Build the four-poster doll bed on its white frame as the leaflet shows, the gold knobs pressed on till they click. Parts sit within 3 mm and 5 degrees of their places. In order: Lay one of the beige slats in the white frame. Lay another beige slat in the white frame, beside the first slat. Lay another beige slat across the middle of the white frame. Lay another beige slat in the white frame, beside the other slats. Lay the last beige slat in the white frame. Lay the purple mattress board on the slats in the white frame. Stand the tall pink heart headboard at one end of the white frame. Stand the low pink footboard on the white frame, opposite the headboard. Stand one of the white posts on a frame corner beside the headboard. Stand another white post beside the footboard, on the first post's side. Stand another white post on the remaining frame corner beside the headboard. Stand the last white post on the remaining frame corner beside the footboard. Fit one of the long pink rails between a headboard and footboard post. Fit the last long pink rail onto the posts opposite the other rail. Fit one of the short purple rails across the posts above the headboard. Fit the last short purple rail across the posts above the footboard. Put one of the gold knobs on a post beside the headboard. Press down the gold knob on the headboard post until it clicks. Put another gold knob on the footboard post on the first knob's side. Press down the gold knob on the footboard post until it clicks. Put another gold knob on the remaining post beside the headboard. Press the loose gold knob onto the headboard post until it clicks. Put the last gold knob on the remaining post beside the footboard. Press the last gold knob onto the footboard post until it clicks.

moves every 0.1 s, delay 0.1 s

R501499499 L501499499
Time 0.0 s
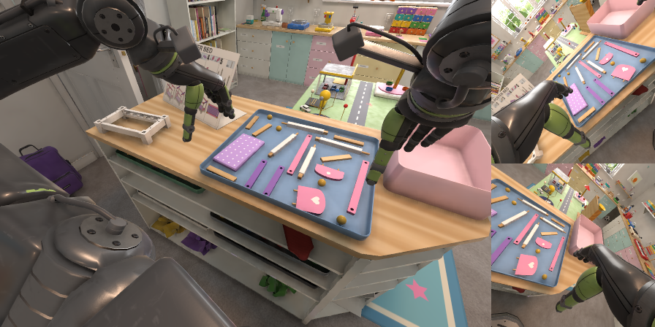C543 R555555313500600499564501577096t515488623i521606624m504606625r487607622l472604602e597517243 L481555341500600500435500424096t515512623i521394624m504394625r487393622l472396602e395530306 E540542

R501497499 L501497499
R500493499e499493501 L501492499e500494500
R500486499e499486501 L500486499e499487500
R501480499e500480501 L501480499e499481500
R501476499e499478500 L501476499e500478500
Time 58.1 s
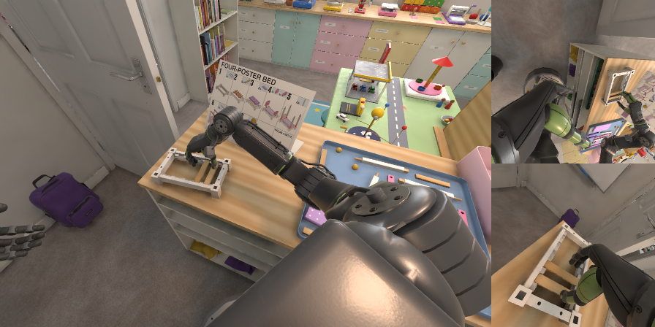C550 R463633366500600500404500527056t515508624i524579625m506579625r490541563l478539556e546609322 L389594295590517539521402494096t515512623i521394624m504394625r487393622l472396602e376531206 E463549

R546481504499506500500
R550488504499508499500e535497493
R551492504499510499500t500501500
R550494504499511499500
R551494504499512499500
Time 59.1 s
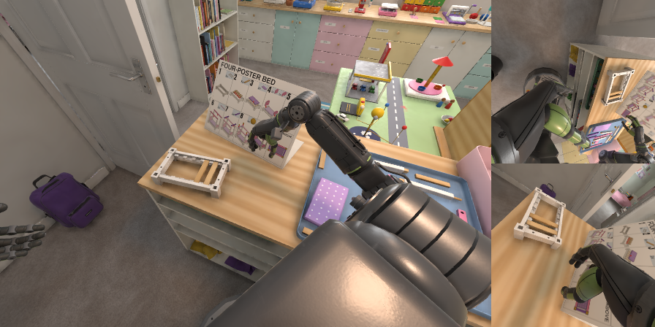C550 R519622371502600497422504562050t515514625i524579625m506579625r490540566l479539559e586602309 L389594295590517539521402494096t515512623i521394624m504394625r487393622l472396602e375532207 E463549

R551494504499511499500
R551495504499511498500
R550495504499512498500e511501483
R550494504499512499500
R550495504499511498500
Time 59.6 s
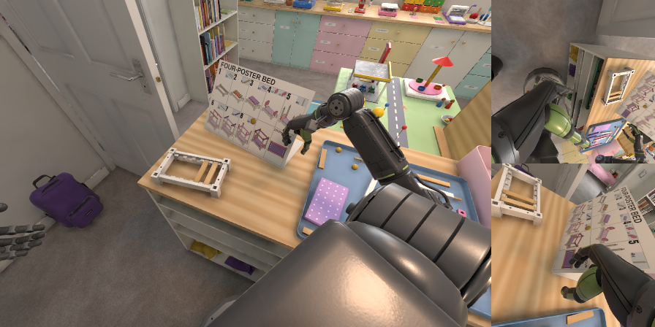C550 R547619373502600495437506578050t515514625i524579625m506579625r490540566l479539559e594601298 L389594295590517539521402494096t515512623i521394624m504394625r487393622l472396602e375532207 E463549

R550495504499511498500
R550499503500511499500
R549506503500511499500
R544517503499510498500
R536529503499508498500
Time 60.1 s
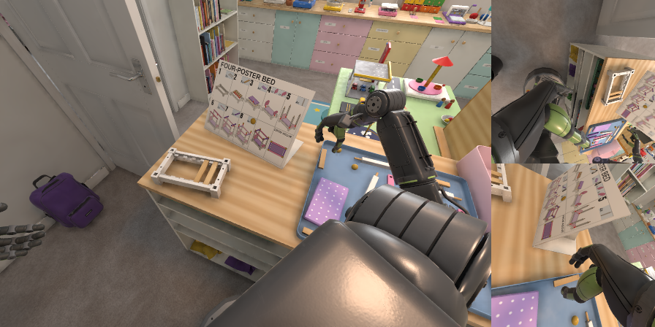C550 R574622375503600493455508589050t515514625i524579625m506579625r490540566l479539559e597602291 L389593296590517539521402494096t515512623i521394624m504394625r487393622l472396602e375532207 E463549

R525537502500505499500
R514538500500503499500
R506531499
R501523499
R499513499
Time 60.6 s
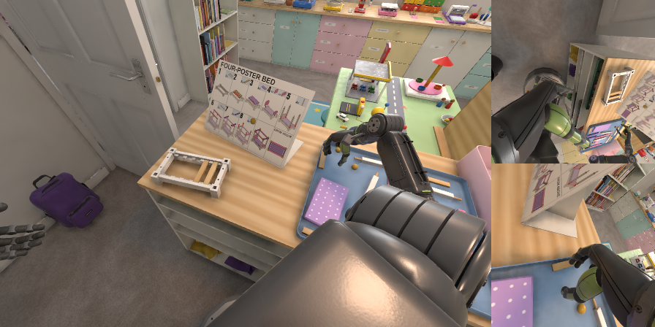C550 R581639376504600492460509591050t515514625i524579625m506579625r490540566l479539559e595606287 L389594296590517539521402494096t515512623i521394624m504394625r487393622l472396602e375532207 E463549

R500505498
hold
R500499499
hold
R500500499
R500504498
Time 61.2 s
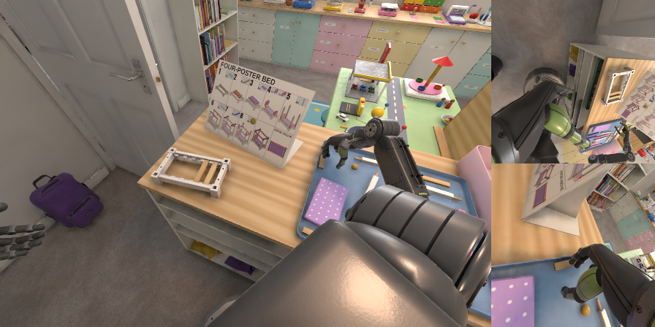C550 R581642376504600492460509591050t515514625i524579625m506579625r490540566l479539559e594607286 L389594296590517539521402494096t515512623i521394624m504394625r487393622l472396602e375532207 E463549

R500507498
R500509499
R500508499
R500506499
R500504499
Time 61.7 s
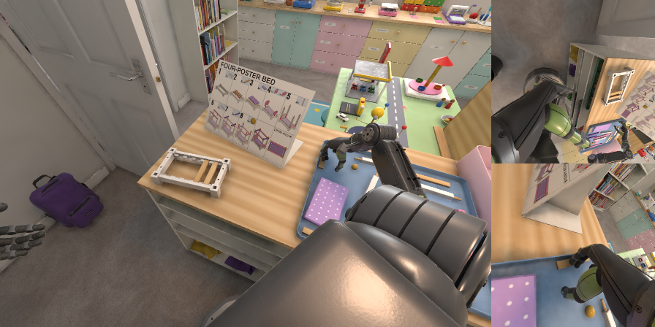C550 R581647376504600492460509591050t515514625i524579625m506579625r490540566l479539559e593608285 L389594296590517539521402494096t515512623i521394624m504394625r487393622l472396602e375532207 E463549

hold
R500501498500499500500
hold
Ri500501501
hold
Ri501502501
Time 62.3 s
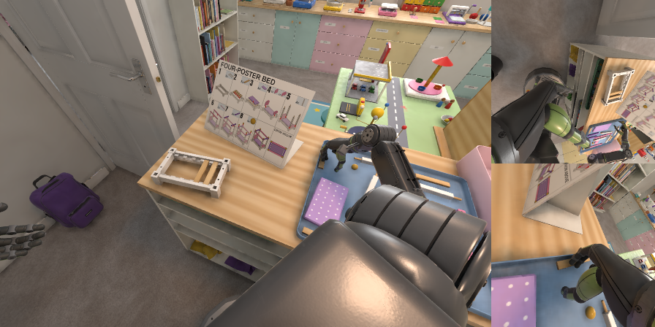C550 R581647376504600493459508591049t515514625i523578626m506579625r490540566l479539559e593608285 L389594296590517539521402494096t515512623i521394624m504394625r487393622l472396602e375532207 E463549

R502502498i501502500
R505502497i501503500
R507502496
R507502496
R506502496
Ri499499500
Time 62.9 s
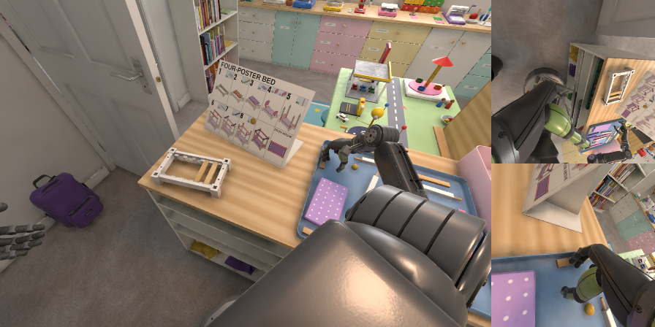C550 R583647376503600493459507591051t515514625i525581626m506579625r490540566l479539559e593608284 L389594296590517539521402494096t515512623i521394624m504394625r487393622l472396602e375532207 E463549

hold
Ri499498500
hold
Ri500498500
hold
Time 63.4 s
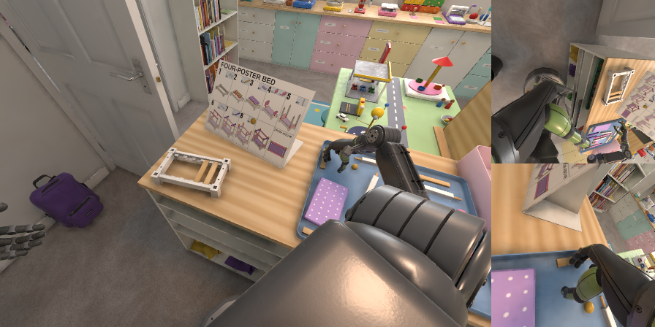C550 R584647375503600493459508591050t515515625i524580626m506579625r490540566l479539559e593608284 L389594296590517539521402494096t515512623i521394624m504394625r487393622l472396602e375532207 E463549

R502501498
R505501497
R509501496
R511501495i499498500
R512501494
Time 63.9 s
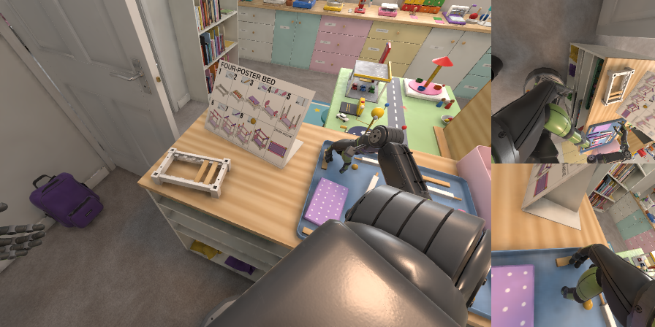C550 R586647374503600493459508591050t515515625i524580625m506579625r490540566l479539559e594608283 L389594296590517539521402494096t515512623i521394624m504394625r487393622l472396602e375532207 E463549

R512502494
R511501494
R511501494
R511501495
R508498496
